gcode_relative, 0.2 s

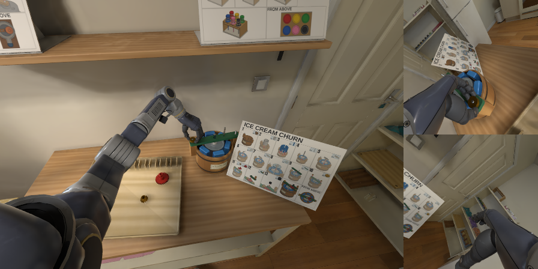R 358 -402 1279, 26 -33 -91, 89 -29 36, 96, tips 15 -12 123, 21 106 124, 4 106 125, -13 107 122, -28 104 102. L 622 213 1047, 0 0 -100, -5 100 0, 22, tips 14 -27 124, 25 -65 126, 6 -64 125, -9 -41 57, -21 -41 52. Base. Camera 115 21 1598, 69 20 -69, 28 -96 0

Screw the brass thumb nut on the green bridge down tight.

T1 G91 G1 X-0.5 Y-0.1 Z0.1
T2 G91 G1 X-0.5 Y0.7 Z0.2 A0.2 B-0.3 C-0.4 S24.8
T2 M100 (thumb) -1.0 4.3 0.1
T2 M100 (index) 0.1 -4.9 0.0
T2 M100 (middle) 0.0 -3.8 0.1
T2 M100 (little) 0.0 0.9 -0.2
